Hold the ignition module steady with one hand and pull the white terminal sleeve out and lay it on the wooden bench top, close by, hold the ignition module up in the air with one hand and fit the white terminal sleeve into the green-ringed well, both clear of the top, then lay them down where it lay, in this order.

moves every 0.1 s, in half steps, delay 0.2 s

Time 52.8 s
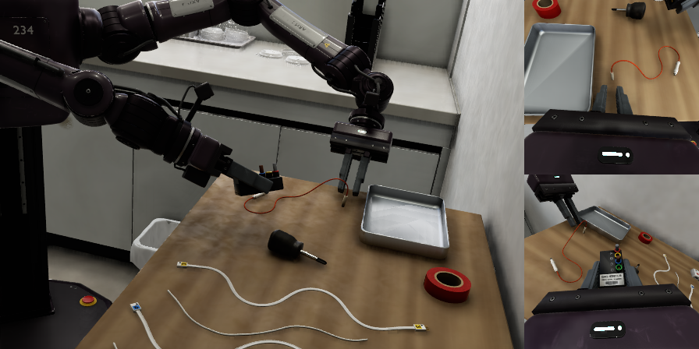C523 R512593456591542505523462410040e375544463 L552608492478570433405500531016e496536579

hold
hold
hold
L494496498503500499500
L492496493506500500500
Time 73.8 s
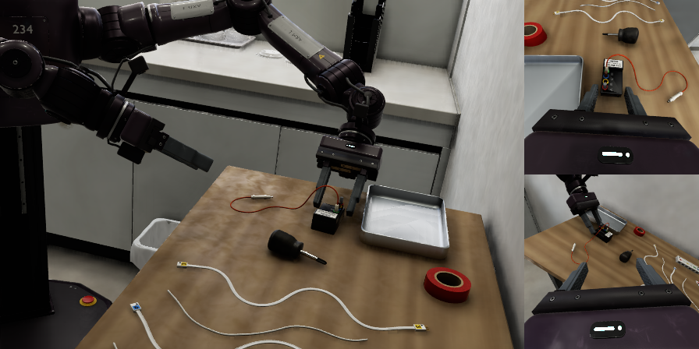C523 R488585453590542505523463410090e352531454 L543608473473564428406499535048e498540573

L510484542
L512476545
L511464546500500500540
L510450550500500500540
L507442551501502498540
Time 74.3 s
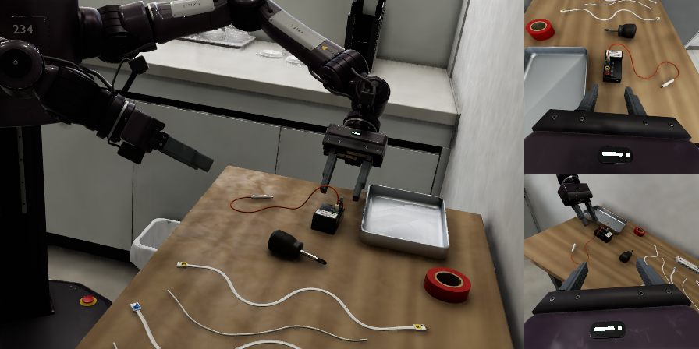C523 R488585454590542505523463410090e352531454 L547604483473564428406499535048e497539578

L503440550501500498540
L502446543500500500540
L499460532502502501529
L499478521
L497490508500500500500
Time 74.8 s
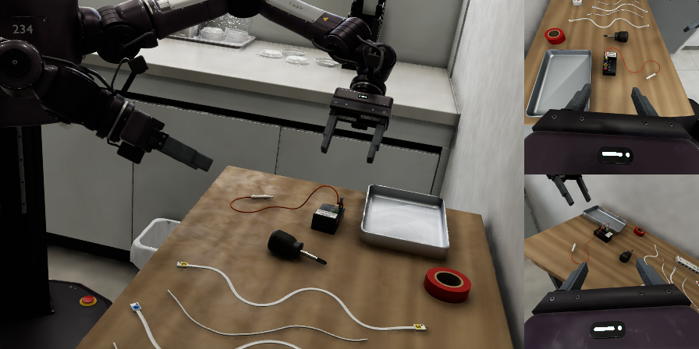C523 R488585454590542505523463410090e352531453 L549590495473564428406500535082e493533586

hold
hold
L495496502
hold
hold
hold
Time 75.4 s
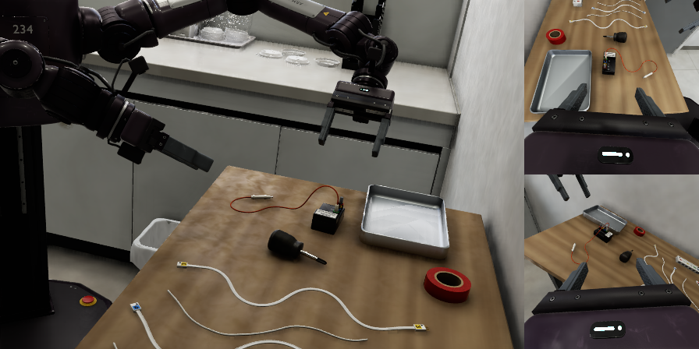C523 R488585453590542505523463410090e352531454 L549588497473564428406500535090e492532587

hold
hold
hold
hold
hold
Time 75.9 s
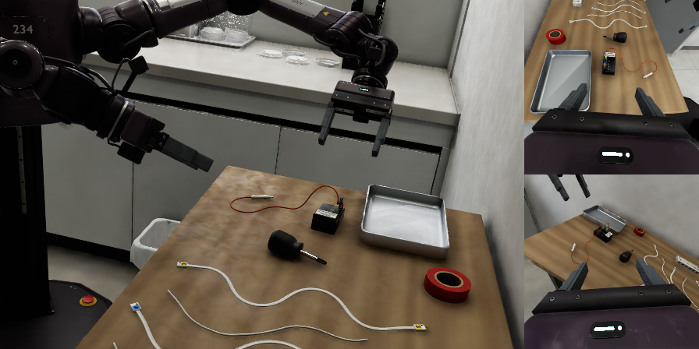C523 R488585453590542505523463410090e352531453 L549588497473564429406500535090e492532587

hold
hold
hold
hold
hold
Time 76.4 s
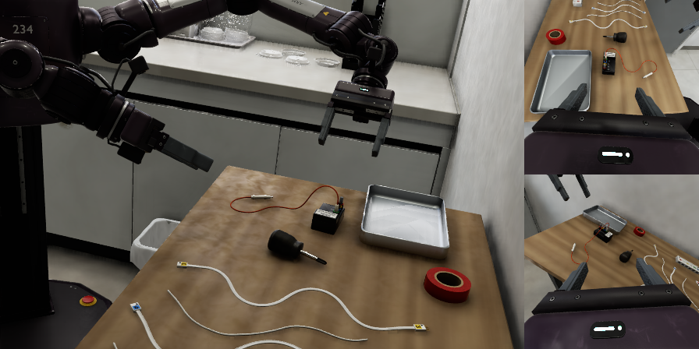C523 R488585453590542505523463410090e352531453 L549588497473564429406500535090e492532587

done
